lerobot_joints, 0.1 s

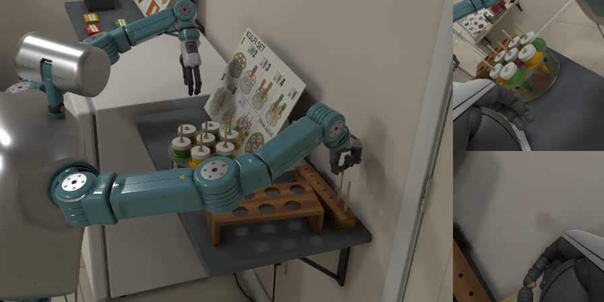R joints 124 38 -88 47 93 -66 -3, 762 -352 144, 6 1 -100, 98 21 6, 0, tips 18 36 106, 19 53 108, 6 44 69. L joints 118 33 -74 47 119 -104 -75, 630 246 133, 0 0 -100, 18 98 0, 54, tips 15 -12 124, 22 -81 125, 4 -81 125. Torso joints 113. Base. Camera -169 -1404 1055, 42 74 -53, 88 -48 3
{"right_j1.pos": 124.1, "right_j2.pos": 38.3, "right_j3.pos": -87.7, "right_j4.pos": 47.1, "right_j5.pos": 92.7, "right_j6.pos": -66.0, "right_j7.pos": -2.9, "right_grip.pos": 0, "right_thumb_x.pos": 17.7, "right_thumb_y.pos": 35.6, "right_thumb_z.pos": 105.9, "right_index_x.pos": 18.9, "right_index_y.pos": 53.4, "right_index_z.pos": 107.8, "right_middle_x.pos": 6.4, "right_middle_y.pos": 43.6, "right_middle_z.pos": 69.2, "left_j1.pos": 117.9, "left_j2.pos": 32.9, "left_j3.pos": -73.7, "left_j4.pos": 47.3, "left_j5.pos": 119.2, "left_j6.pos": -104.0, "left_j7.pos": -74.6, "left_grip.pos": 57, "left_thumb_x.pos": 14.8, "left_thumb_y.pos": -11.9, "left_thumb_z.pos": 124.3, "left_index_x.pos": 21.6, "left_index_y.pos": -81.1, "left_index_z.pos": 125.3, "left_middle_x.pos": 3.5, "left_middle_y.pos": -81.4, "left_middle_z.pos": 125.4, "t1.pos": 112.7, "forward.pos": 0.0, "left.pos": 0.0, "turn_left.pos": 0.0}

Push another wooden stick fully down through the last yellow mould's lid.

{"right_j1.pos": 129.1, "right_j2.pos": 37.4, "right_j3.pos": -90.7, "right_j4.pos": 48.1, "right_j5.pos": 94.6, "right_j6.pos": -68.5, "right_j7.pos": -0.6, "right_grip.pos": 1, "right_thumb_x.pos": 17.8, "right_thumb_y.pos": 37.2, "right_thumb_z.pos": 105.2, "right_index_x.pos": 18.7, "right_index_y.pos": 51.9, "right_index_z.pos": 107.1, "right_middle_x.pos": 6.3, "right_middle_y.pos": 43.6, "right_middle_z.pos": 69.0, "left_j1.pos": 118.0, "left_j2.pos": 33.1, "left_j3.pos": -73.6, "left_j4.pos": 47.5, "left_j5.pos": 119.3, "left_j6.pos": -104.0, "left_j7.pos": -74.4, "left_grip.pos": 57, "left_thumb_x.pos": 14.8, "left_thumb_y.pos": -11.4, "left_thumb_z.pos": 124.3, "left_index_x.pos": 21.6, "left_index_y.pos": -81.3, "left_index_z.pos": 125.3, "left_middle_x.pos": 3.6, "left_middle_y.pos": -81.6, "left_middle_z.pos": 125.5, "t1.pos": 111.9, "forward.pos": 0.1, "left.pos": 0.0, "turn_left.pos": 0.0}
